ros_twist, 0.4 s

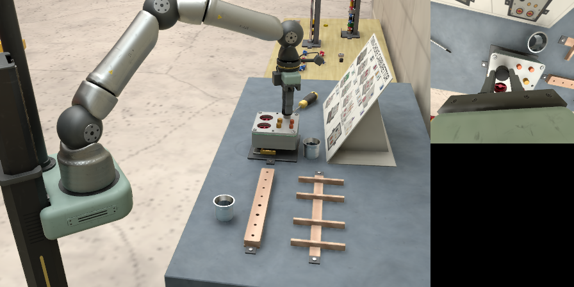R 642 -63 121, 0 0 -100, -34 -94 0, 30. Base. Camera -150 -1234 746, 37 80 -47, 90 -44 -4

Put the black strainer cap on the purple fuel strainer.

twist: {linear: {x: 0.000, y: 0.000, z: 0.002}, angular: {x: 0.00, y: 0.00, z: -0.01}}
gripper: {position: 0.045}
cmd_vel: {linear: {x: 0.000, y: 0.000}, angular: {z: 0.000}}
